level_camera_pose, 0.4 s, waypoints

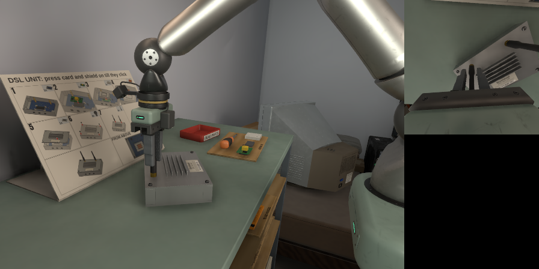R -102 229 585, 0 100 0, 30 0 95, 25. Base. Camera 322, 1 28 96, 100 -4 0
R475557396500600500530500595025 B500500500

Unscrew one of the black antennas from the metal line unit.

R474557396500600500595500530025
